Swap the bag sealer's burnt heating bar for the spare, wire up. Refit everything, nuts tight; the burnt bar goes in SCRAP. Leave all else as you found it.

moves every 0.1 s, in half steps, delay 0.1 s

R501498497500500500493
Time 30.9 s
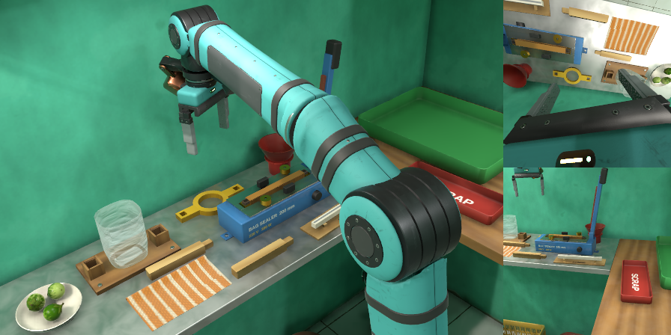C532 R468638498500600500450500413110

R506504498500506500500
R514514499500516500477
R529530502500530500500
R542548503500546500480
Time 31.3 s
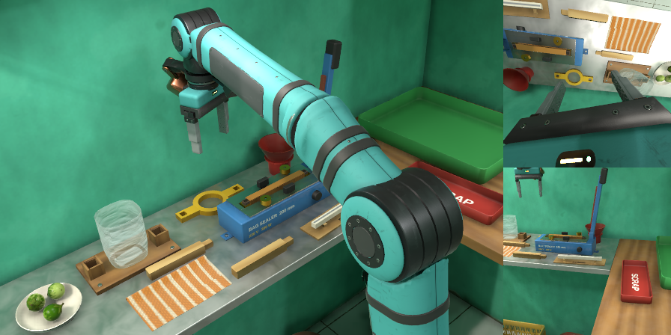C532 R470641498500600500442500418086

R553564505500560500500
R560574504502568499484
R562578504502572499500
R562580506502574499493
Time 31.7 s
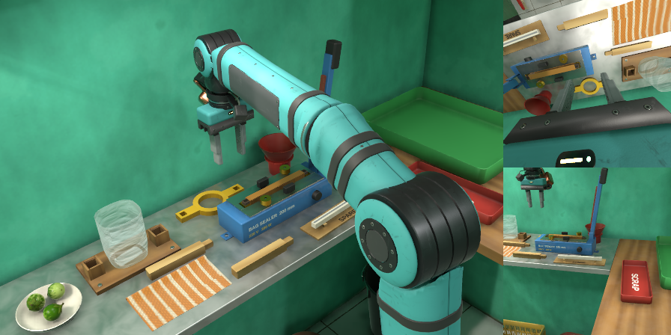C532 R481654500500600500414500449050

R559578509500572500500
R556576517500570500500
R547568520500562500500
R539556521502552499500
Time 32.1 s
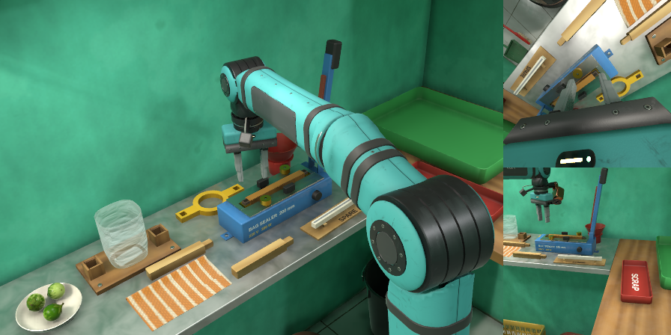C532 R491669503499600500400499492043

R528542517501538497500
R520528512499526498500
R511516506500516500500
hold
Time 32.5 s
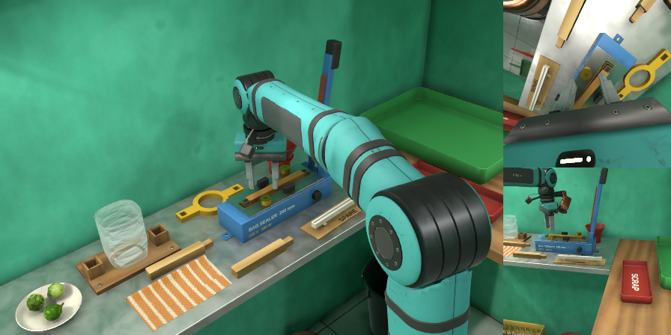C532 R495676506500600499401500513043

hold
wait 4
R500496496
R500494496
hold
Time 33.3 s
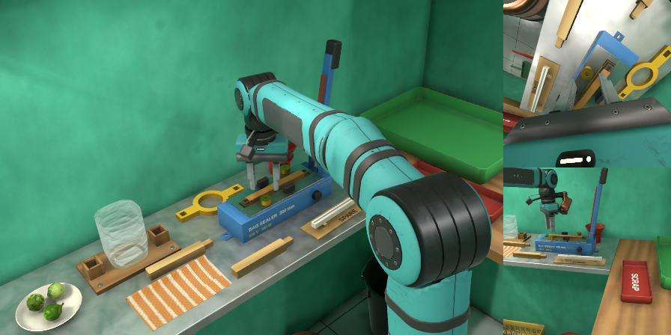C532 R495676506500600500401500513043

hold
hold
R501506497500500500494
R501518497
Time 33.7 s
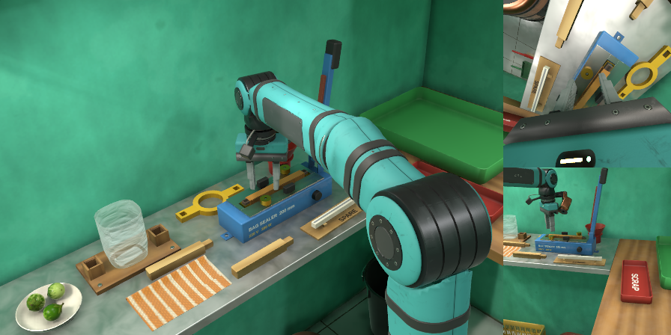C532 R495676506500600500401500513037

R501528497
R501532497
R501528497
R501522497
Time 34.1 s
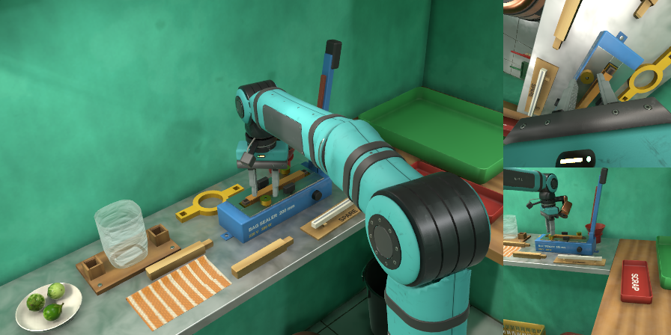C532 R495682506500600500401500513037

R501514497
R501508497
hold
hold
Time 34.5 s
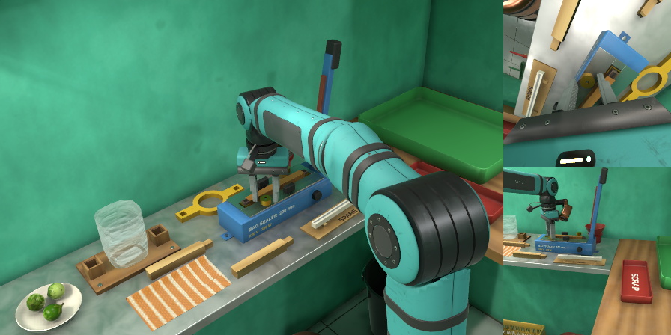C532 R495685506500600500401500513037

R501496497500500500475
hold
hold
hold
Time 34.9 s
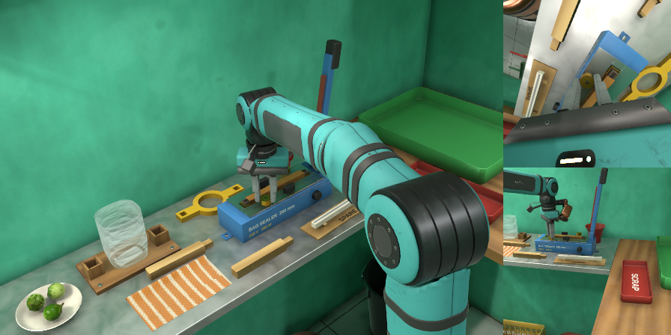C532 R495684506500600500401500513025

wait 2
R501498497502458499500
R501498497502416499500
R501498497500388500500
R501498497500386500500
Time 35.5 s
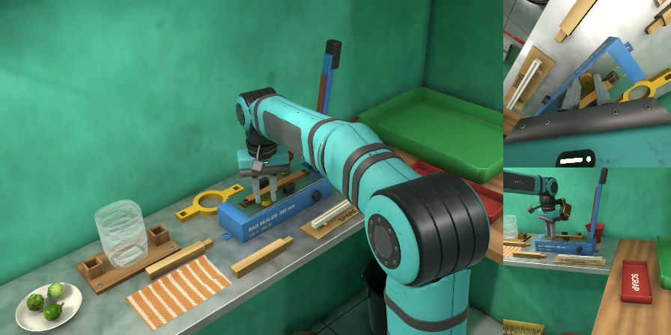C532 R495684506500600500402500480025

R501498497500386500500
R501498497500384500500
R501498497500384500500
R501498497500384500500
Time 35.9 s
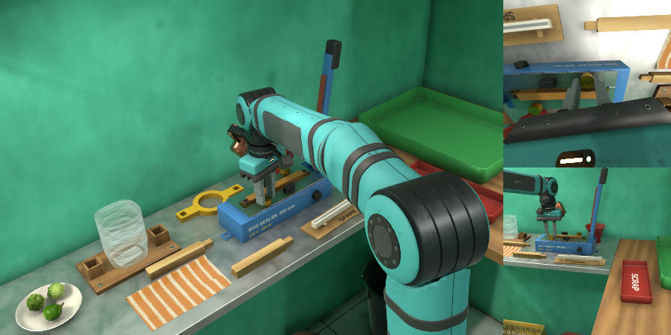C532 R495684506500600500450500414025

R501498497500384500500
R501498497500384500500
R501498497500384500500
R501498497500384500500
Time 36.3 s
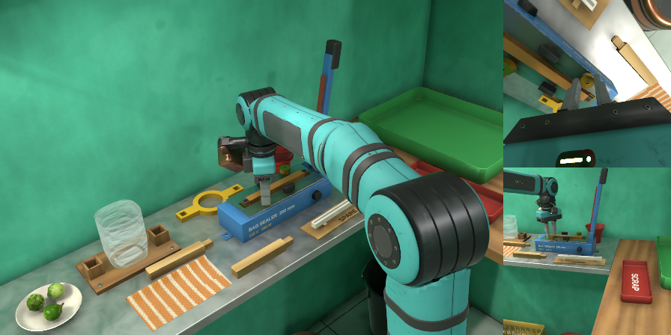C532 R495684506500600500513500401025

R501498497500384500500
R501498497500386500500
R501498497500386500500
R501498497500400500500
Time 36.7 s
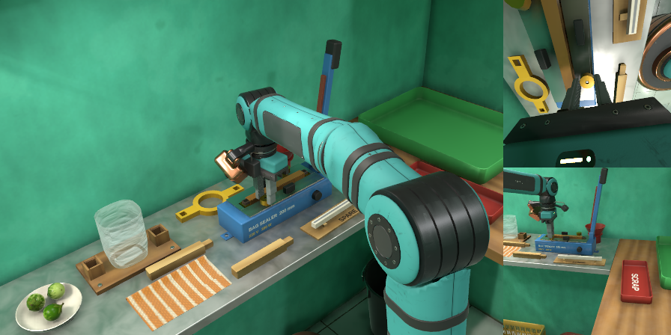C532 R495684506500600500583500444025

R500498496500472500500
R500498496500554500510
R500498496500610500508
R501498497500628500500
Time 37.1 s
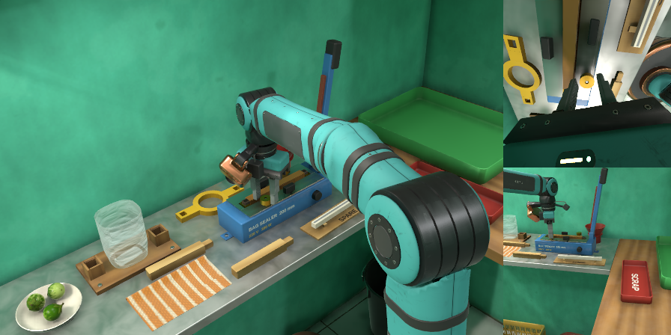C532 R495685506500600500575500433035

R501496497500630500500
R501496497500628500500
R501496497502628499500
R499498498502628499500
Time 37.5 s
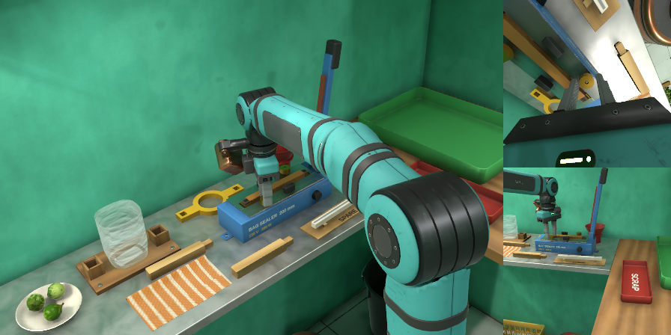C532 R495684506500600500500500400033

R499498498502628499500
R501498497501628502500
R501496497501628502500
R501496497500628500500
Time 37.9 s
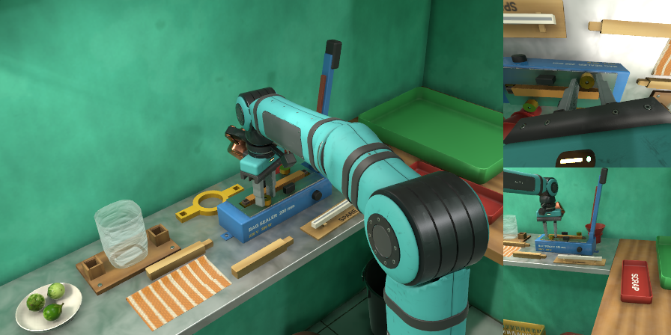C532 R495685506500600500433500425033

R501496497500628500500
R501498497502628499500
R501498497502628499500
R499498498499628498500
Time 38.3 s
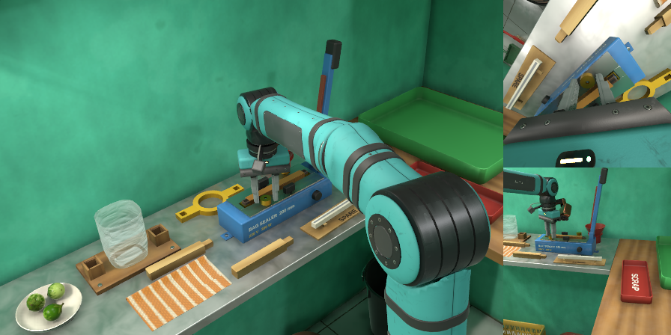C532 R495684506500600500400500510033

R499498498500628500500
R501496497500628500500
R500496496500628500500
R501496497500628500500
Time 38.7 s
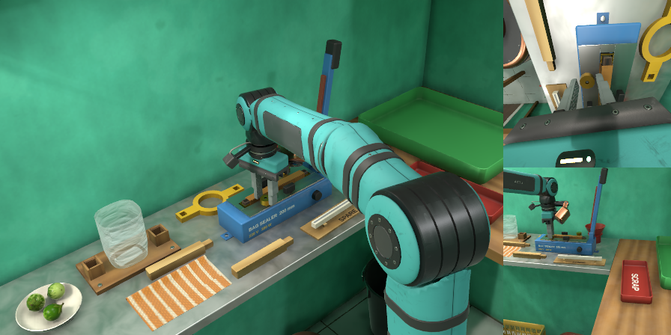C532 R495684506500600500440500580033

R499498498500628500500
R501498497500628500500
R501498497500628500500
R501498497500612500500
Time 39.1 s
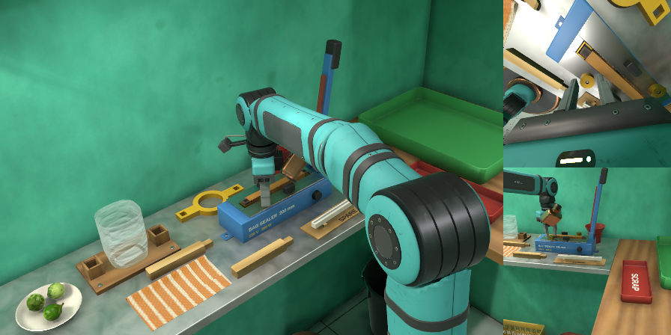C532 R495685506500600500519500598033

R501496497500536500500
R501496497500450500487
R501496497500392500500
R501498497500374500500
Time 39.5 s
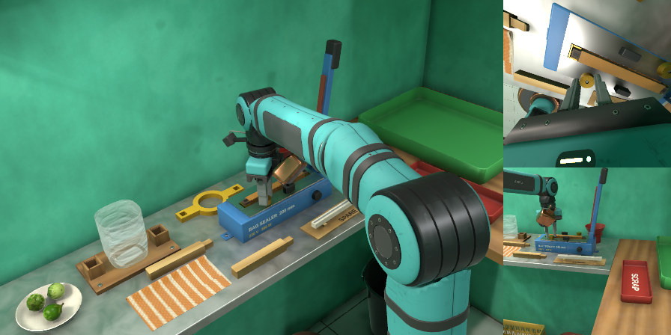C532 R495684506500600500510500600026

R501498497500372500500
R501498497500374500494
R500498496500374500500
R500498496500374500500
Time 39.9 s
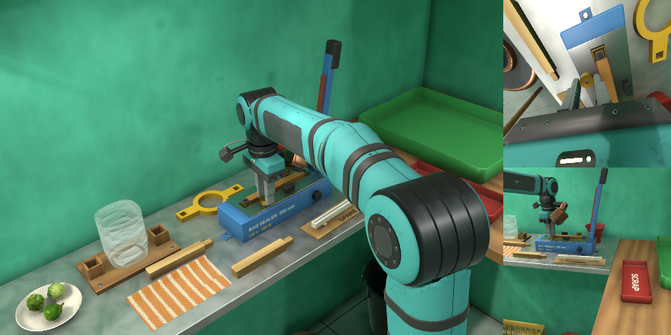C532 R495684506500600500434500575026

R500498496500374500500
R500498496500374500500
R500498496500374500500
R500498496500374500500
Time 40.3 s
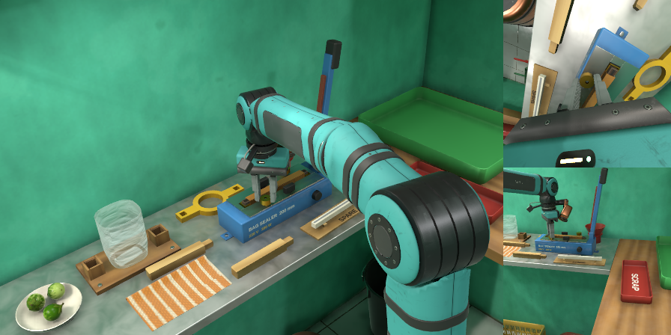C532 R495684506500600500400500502026

R500498496500372500500
R500498496500372500500
R500498496500374500500
R503498497500374500500
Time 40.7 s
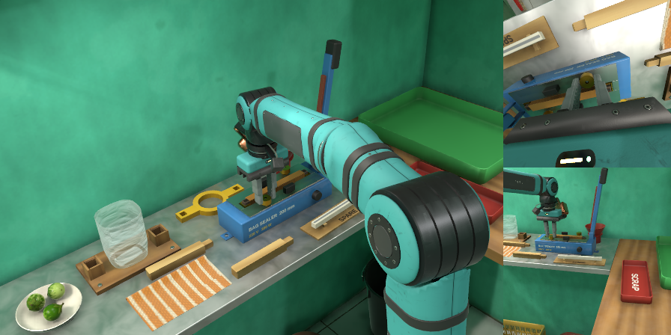C532 R495684506500600500431500428026

R503498497500374500500
R503498497500374500500
R501498497500374500500
R501498497500374500500
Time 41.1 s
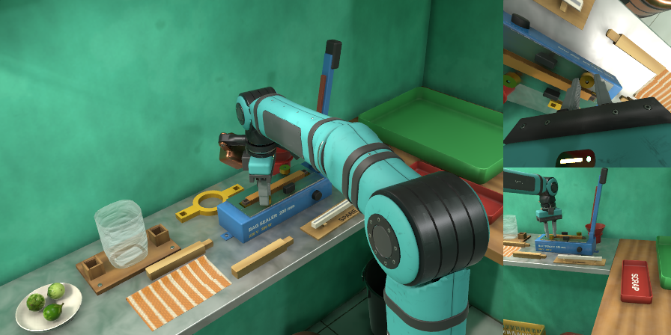C532 R495684506500600500505500400026

R501498497500374500500
R501498497500374500500
R501498497500374500500
R501498497500380500500
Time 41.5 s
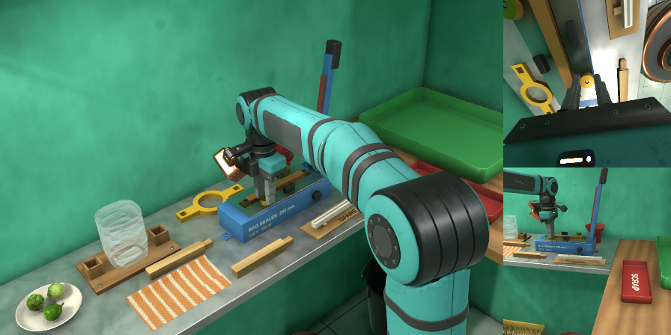C532 R495684506500600500577500436026

R501498497500418500500
hold
hold
hold
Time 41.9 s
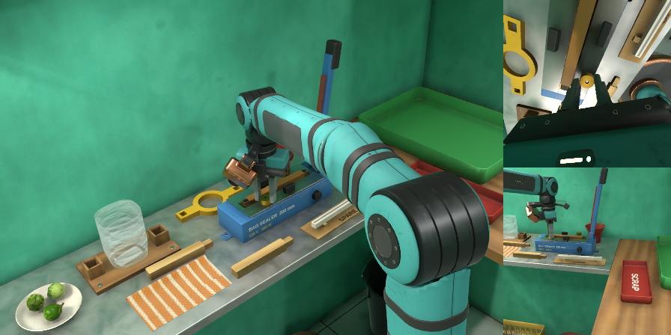C532 R495684506500600500594500467026

R501500497500544500510
R502500499502590499507
R502500499502622499500
R501496497500626500500
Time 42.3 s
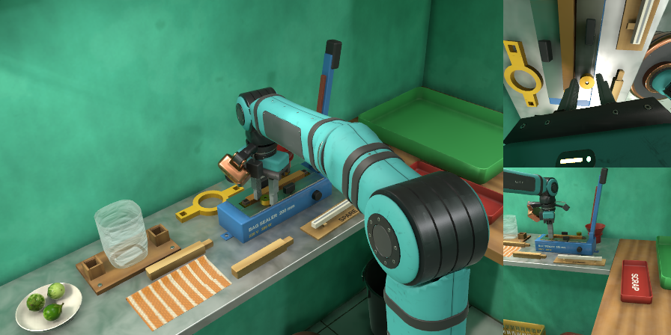C532 R495685506500600500570500429033

R500496496500626500500
R501496497500626500500
R501498497502626499500
R501498497502626499500
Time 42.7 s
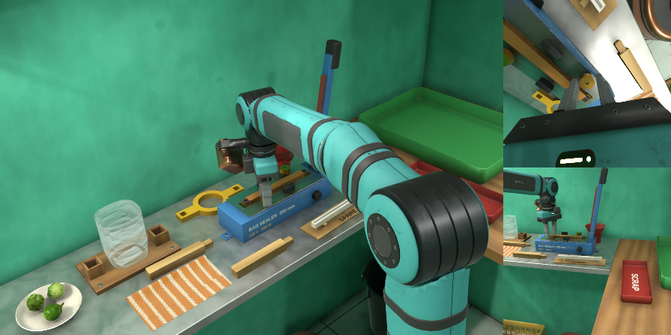C532 R495685506500600500495500400033

R501496497502626499500
R501496497501628502500
R501496497501628502500
R501498497500626500500
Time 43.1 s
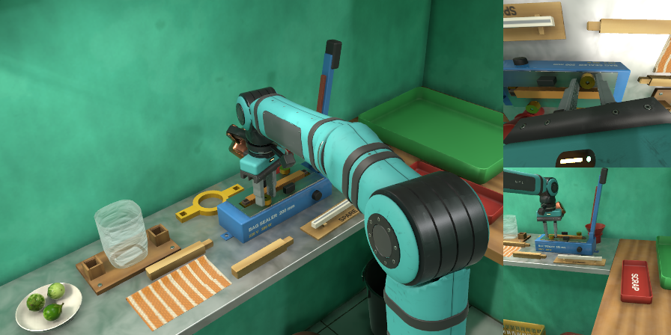C532 R495685506499600500423499436033

R499498498501626497500
R499498498502626499500
R499496496502626499500
R500496496500626500500
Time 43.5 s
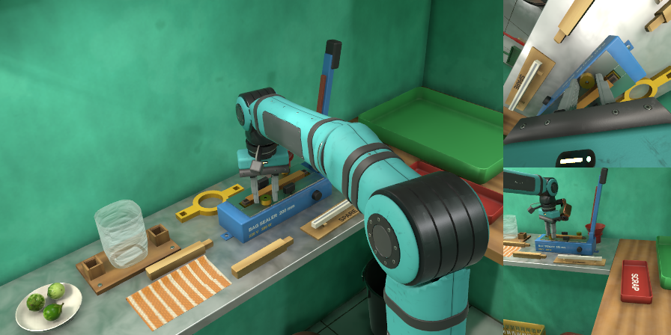C532 R495685506500600500401500512033

R501498497500626500500
R501498497500626500500
R501496497500626500500
R501496497500626500500
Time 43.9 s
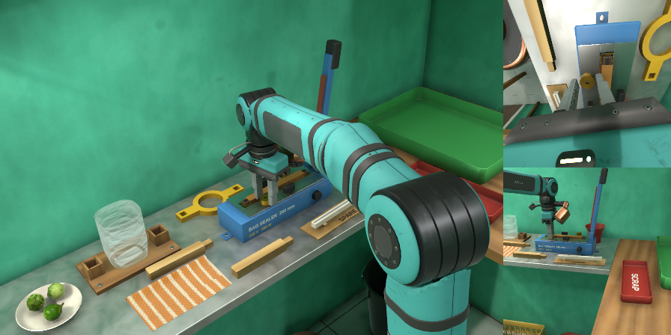C532 R495685506500600500433500575033

R501498497500626500500
R501498497500626500500
R499498498500626500500
R499496498500612500500
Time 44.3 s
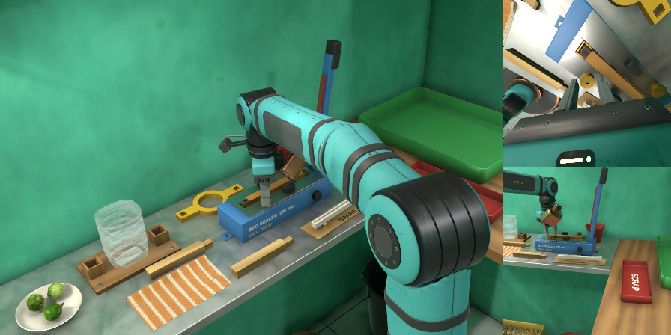C532 R495685506500600500520500598033

R501498497500534500500
R501496497500448500487
R501496497500390500500
R501496497500374500500
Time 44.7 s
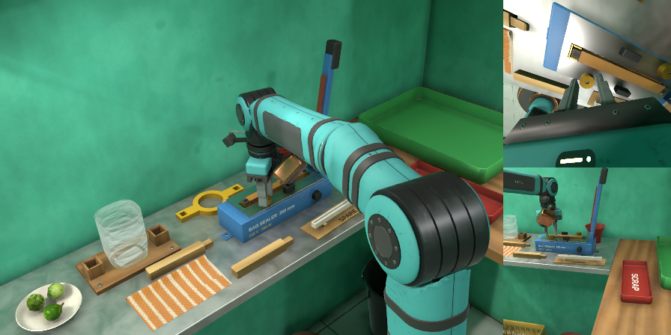C532 R495685506500600500519500598027

R501498497500372500500
R501498497500372500500
R501498497500370500500
R501498497500370500500
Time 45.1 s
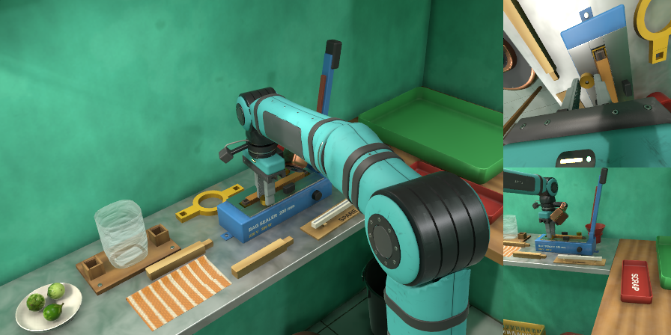C532 R495685506500600500440500580026

R501498497500372500500
R501498497500372500500
R501498497500372500500
R501498497500372500500
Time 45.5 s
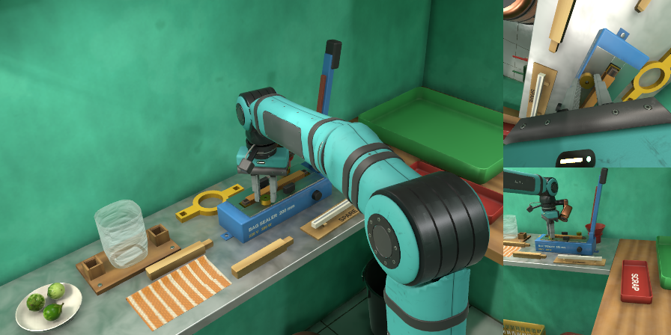C532 R495684506500600500400500499026

R501498497500372500500
R501498497500372500500
R501498497500372500500
R501498497500372500500
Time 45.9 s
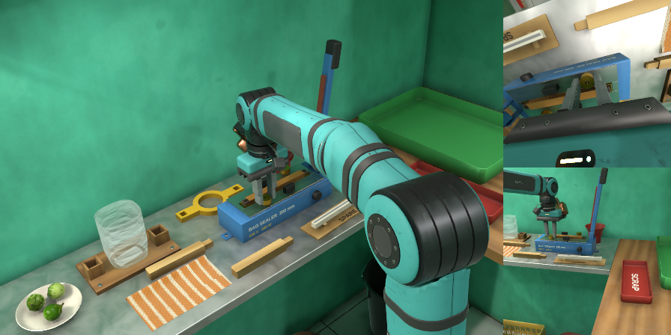C532 R495684506500600500434500425026

R503498497500372500500
R503498497500372500500
R503498497500372500500
R503498497500372500500
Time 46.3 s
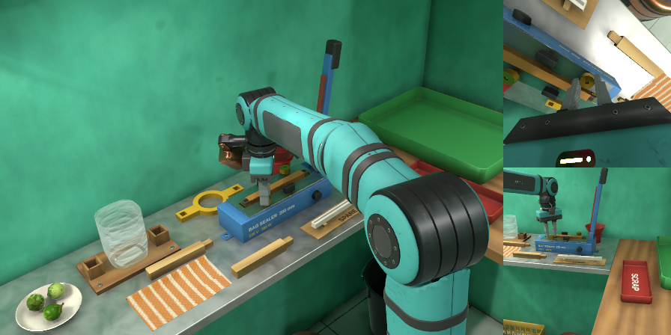C532 R495684506500600500511500401026

R501498497500372500500
R501498497500372500500
R501498497500372500500
R502498499500386500500
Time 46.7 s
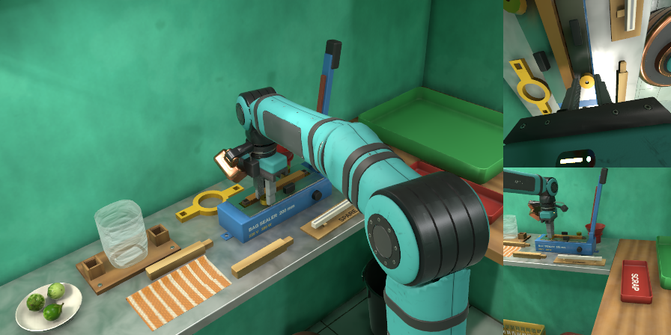C532 R495684506500600500581500441026

R502498499500464500500
R502498499500550500510
R502498499502608499507
R501498497502626499500
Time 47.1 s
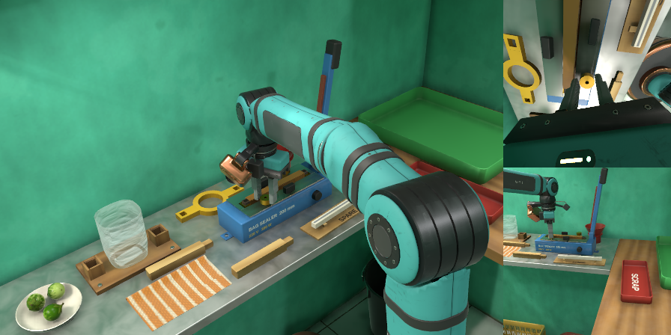C532 R495685506500600500575500434033

R500498496502628499500
R500496496500628500500
R501498497500626500500
R501498497500626500500
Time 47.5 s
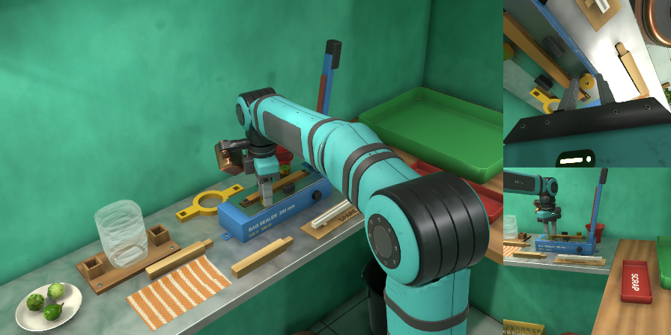C532 R495685506500600500502500400033

R501498497502626499500
R501496497502626499500
R499496498502626499500
R499496498500626500500
